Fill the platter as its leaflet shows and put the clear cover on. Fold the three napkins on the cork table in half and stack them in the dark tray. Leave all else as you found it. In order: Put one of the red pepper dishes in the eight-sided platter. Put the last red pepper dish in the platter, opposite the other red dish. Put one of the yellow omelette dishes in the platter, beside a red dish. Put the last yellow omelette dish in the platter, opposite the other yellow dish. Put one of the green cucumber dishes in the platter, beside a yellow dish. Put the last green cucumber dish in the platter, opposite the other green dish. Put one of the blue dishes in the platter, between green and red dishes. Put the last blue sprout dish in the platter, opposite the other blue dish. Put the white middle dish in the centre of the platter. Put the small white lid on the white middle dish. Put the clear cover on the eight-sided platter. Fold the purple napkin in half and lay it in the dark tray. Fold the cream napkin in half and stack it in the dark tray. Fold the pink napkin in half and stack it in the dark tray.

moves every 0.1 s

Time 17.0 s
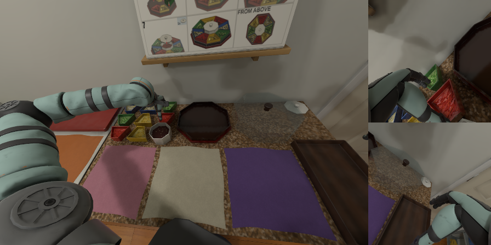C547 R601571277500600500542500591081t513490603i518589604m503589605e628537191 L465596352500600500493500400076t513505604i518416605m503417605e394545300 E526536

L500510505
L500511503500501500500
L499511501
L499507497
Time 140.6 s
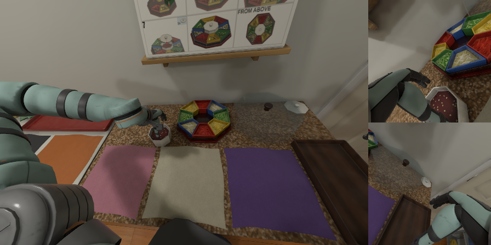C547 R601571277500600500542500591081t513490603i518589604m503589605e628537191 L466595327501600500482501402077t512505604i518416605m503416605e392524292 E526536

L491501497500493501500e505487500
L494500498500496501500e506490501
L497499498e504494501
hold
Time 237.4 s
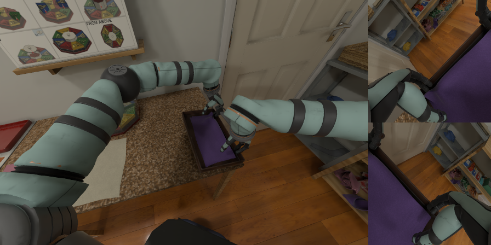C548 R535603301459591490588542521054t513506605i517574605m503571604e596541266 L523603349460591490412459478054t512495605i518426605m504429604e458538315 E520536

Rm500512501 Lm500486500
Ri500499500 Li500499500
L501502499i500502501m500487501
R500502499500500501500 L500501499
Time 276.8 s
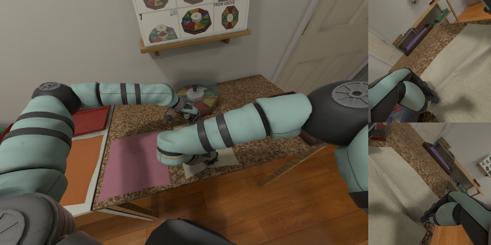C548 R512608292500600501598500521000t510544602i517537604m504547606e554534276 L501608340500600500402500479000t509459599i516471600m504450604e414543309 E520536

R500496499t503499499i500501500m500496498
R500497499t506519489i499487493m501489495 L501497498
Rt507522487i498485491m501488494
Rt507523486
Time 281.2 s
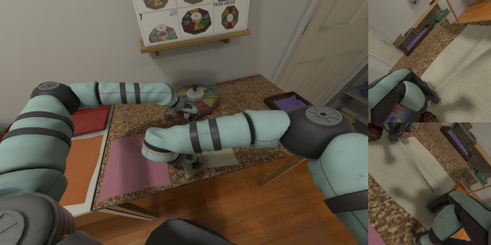C548 R492610290474597494594526521055t513506605i517573605m503574605e552546276 L501607340500600500402500479000t509459599i516471600m504450604e414543308 E520536

R493499497
R493499497m500499500
R493499497
R493499497m500498500
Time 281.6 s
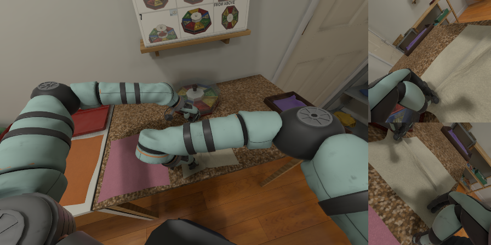C548 R489610289475597495594526521055t513506604i517573605m503574605e549546276 L501607340500600500402500479000t509459599i516471600m504450604e414543308 E520536

R493499497m501498501
R493499497
R493499497
R494500497m500497500
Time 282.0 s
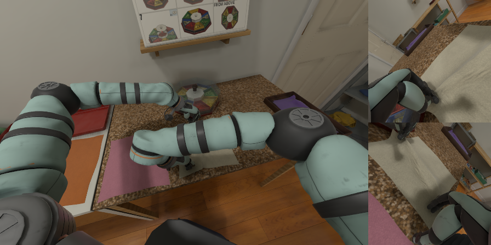C548 R486610288475597495594526521055t513506604i517573605m504574605e545546276 L501607340500600500402500479000t509459599i516471600m504450604e414543309 E520536

R496500498
R497500498
R498499498
Rm499497500
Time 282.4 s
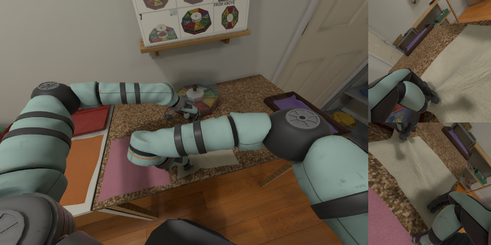C548 R485610288475597495594526521054t513506604i517573605m504573605e544546276 L501607340500600500402500479000t509459599i516471600m504450604e414543308 E520536

hold
R500499499
Rm500501500
hold
Ri501499501m500502500
R499499498
R498499498i501498501
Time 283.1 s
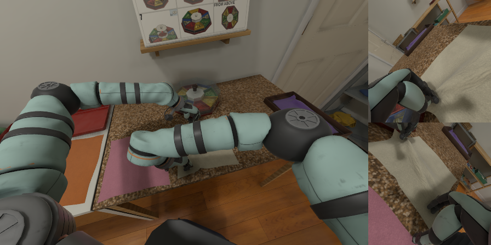C548 R485610288475597495594526521055t513506604i518574606m503572605e544546276 L501607340500600500402500479000t509459599i516471600m504450604e414543309 E520536

R497500498
R495500497
R494500497i500495500
R494500496i500494500e494499499
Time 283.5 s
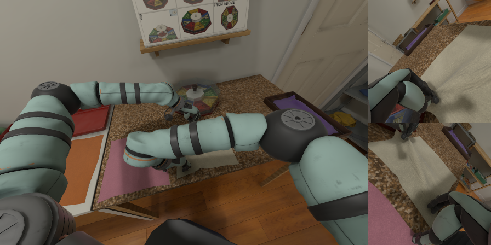C548 R483610287475597495594526521056t513506604i518576606m503573605e542546275 L501607340500600500402500479000t509459599i516471600m504450604e414543309 E520536

R495500496e495497499
R496500497i499495499e496497499
R497500498e496498499
R498499498
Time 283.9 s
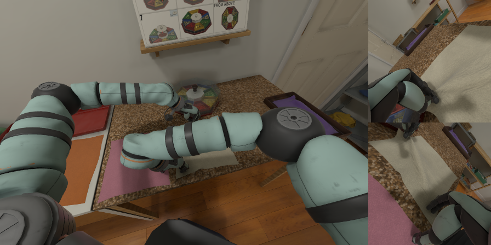C548 R481610287475597495594526521053t513506604i518570605m503574605e540544275 L501608341500600500402500479000t509459599i516471600m504450604e414543309 E520536

R499499498i500502500
Rm501499500
Ri500503501
Rm501498500
Ri500501500m500498501
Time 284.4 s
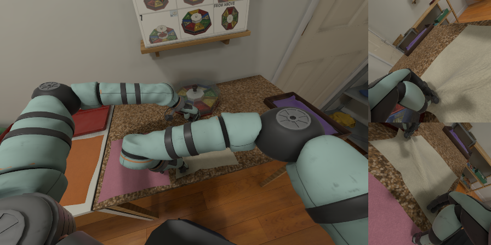C548 R481610287475597495594526521054t513506604i518572606m504573605e539544275 L502608341500600500402500479000t509459599i516471600m504450604e414543309 E520536

hold
R500498499500500500500
R501497499
R501494499500500499500m500500499
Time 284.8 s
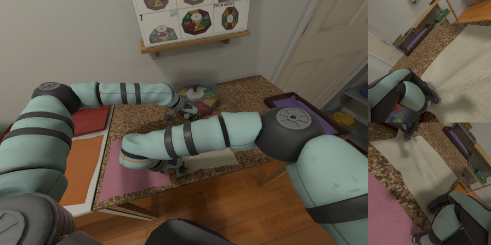C548 R481610287475597494594526521054t513506604i518572605m504572606e539543275 L502608340500600500402500479000t509459599i516471600m504450604e414543309 E520536

R502491499500500498500e499498500
R505491500501500497500m500501500
R510492501501500497500
R514494502501500496500
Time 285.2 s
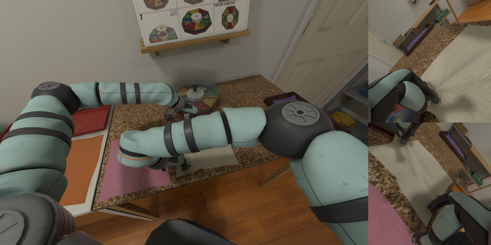C548 R484606287479598495595521521054t513506604i518572605m504573605e540541275 L502607340500600500402500479000t509459599i516471600m504450604e414543308 E520536

R517496502501500496500
R519497503501500496500
R522498504501500495500
R523499504501500494500
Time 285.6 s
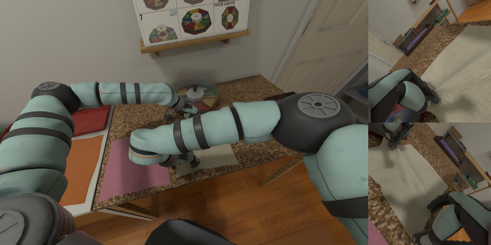C548 R493606289486599497597514522054t513506604i518572605m504573606e544538275 L502607340500600500402500479000t509459599i516471600m504450604e414543309 E520536

R523499504501500495500
R522500504501500495500
R521500504501500495500
R520499504501500495500
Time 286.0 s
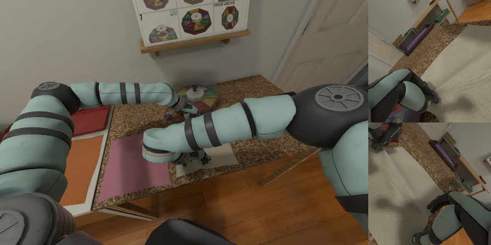C548 R502606292493600498597507522054t513506604i518572605m504573606e549535276 L501607340500600500402500479000t509459599i516471600m504450604e414543308 E520536

R518500503501500496500
R515501502501500497500
R513502502501500497500
R511503501e505505501
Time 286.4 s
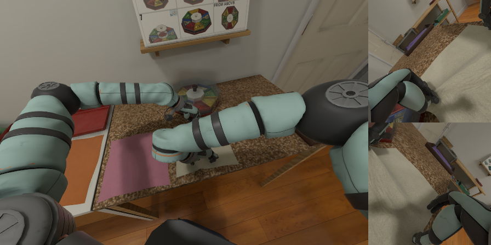C548 R509608293498600500598502522054t513506604i518572605m504573606e552533276 L501607340500600500402500479000t509459599i516471600m504450604e414543308 E520536

R509504500501500498500e505507501
R506505500
R504505500
R502505499
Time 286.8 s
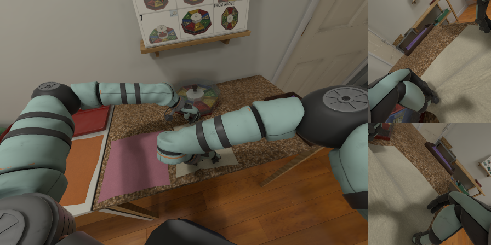C548 R511611294500600500598500522054t513506604i518572605m504573606e553536276 L501608340500600500402500479000t509459599i516471600m504450604e414543309 E520536

R501504499
R501503499
R501502499
R500501499
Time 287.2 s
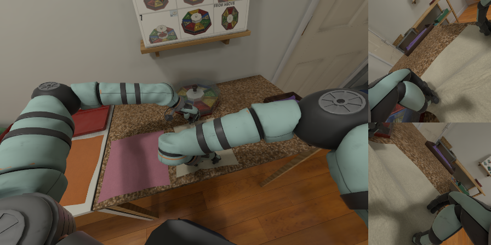C548 R511612294500600500598500522054t513506604i518572605m504573605e553537276 L501608340500600500402500479000t509459599i516471600m504450604e414543309 E520536

hold
hold
Rt500503500i500497500m500497500
Rt500505500i500494500m500495500
hold
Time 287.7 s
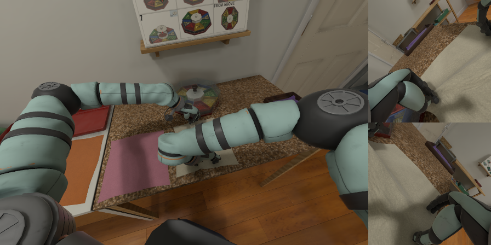C548 R511612294500600500598500522049t513509605i518569605m504573605e553537276 L501608341500600500402500479000t509459599i516471600m504450604e414543309 E520536

Rt500505500i500496500m500495500
hold
Rt499500500m500499500
Rt501515498i500490499m500494500
Rt502530492i500480496m500488498
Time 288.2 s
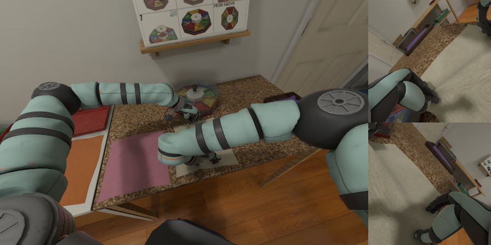C548 R511612294500600500598500522042t513514604i517564605m503572605e553537276 L501608341500600500402500479000t509459599i516471600m504450604e414543309 E520536

R500500499498500500500t504540485i499474492m500483497
R500499499496500500500t504531485i499478492m500482496
R500498499496500499500t498479506i501514504m500499502
R501498499497500499500i501514504m500505503
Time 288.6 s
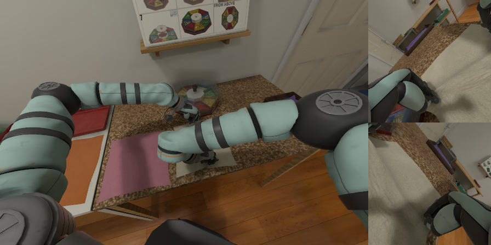C548 R511612294501600496598500522000t514540598i516549602m503555603e552537276 L501608340500600500402500479000t509459599i516471600m504450604e414543308 E520536

hold
Ri501507501
Ri501505501
Rt500496500i501505500
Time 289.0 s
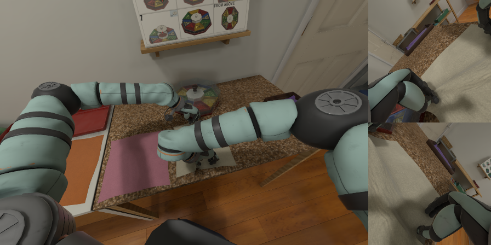C548 R511612294501600494598500522029t513519604i518559605m503561605e552537276 L502608341500600500402500479000t509459599i516471600m504450604e414543309 E520536

hold
Rt500496500i500505500
Rt500496501i500503501
hold
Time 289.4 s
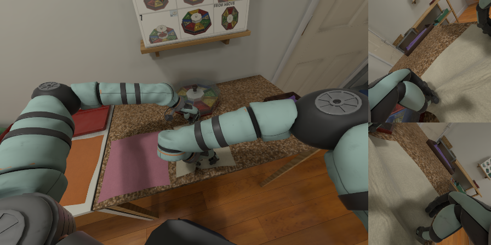C548 R511612294501600495598500522032t513518604i518563605m503561605e552537276 L501608340500600500402500479000t509459599i516471600m504450604e414543309 E520536

Ri500501501
hold
Ri500501500
Rt500497500i500502500m500501500
R501500499499500501500t501490500i500508500m500506500
R502499499499501502500t501483499i500516499m500512500
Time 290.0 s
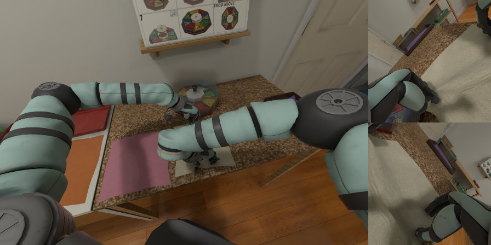C548 R512612294500600494598501522039t513513605i518564606m503565605e552537276 L502608341500600500402500479000t509459599i516471600m504450604e414543309 E520536

R503499499499501503500t501479499i500520499m500513500
R504499500499500504500t500483498i500517498
R504498500500500503500t500489498i500511498
R503499499500500502500t499500500i500505499
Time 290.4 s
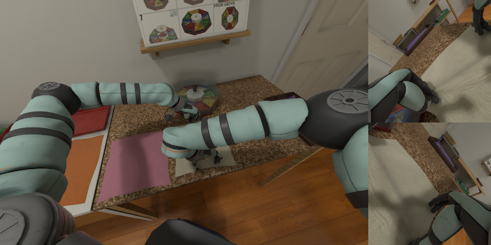C548 R512612294496600493598505521072t513494603i518583604m503574605e556538276 L502608340500600500402500479000t509459599i516471600m504450604e414543309 E520536

R503499499t500515502i500490502m500496500
R503499499t500505501i500494501m500502500
R503499499t500506501i500493501m500499500
R503499499t500515500i500487501m500494500
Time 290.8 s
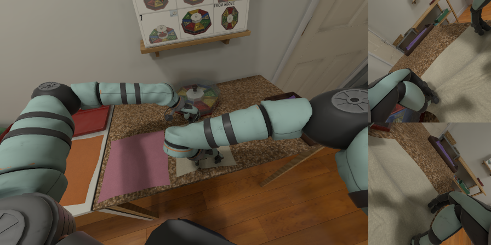C548 R514612294496600493598506521060t513503605i518578605m503573605e557537276 L501608340500600500402500479000t509459599i516471600m504450604e414543309 E520536

Rt501524498i499482500m500490499
Rt501517499i499486500m500493499
R500499499t500508498i500488499m500492499
Ri500492499m500492500
